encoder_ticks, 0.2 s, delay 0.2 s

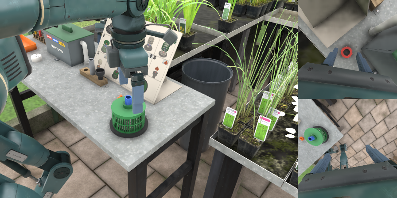R joints -20 136 32 108 -48 81 -144, 396 -273 1077, 0 0 -100, 0 -100 0, 110. L joints 87 55 -110 37 -57 92 45, 476 523 833, -15 -34 -93, -92 39 1, 58. Torso joints 333. Base. Camera 275 -745 1409, 27 77 -58, 95 -32 2
1816,3596,2418,3275,1500,2971,409,110,3043,2679,799,2464,1395,3092,2557,58,333,0,0,2048

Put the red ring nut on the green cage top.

1816,3595,2417,3275,1500,2971,409,110,2981,2650,809,2413,1412,3063,2520,58,333,0,0,2048
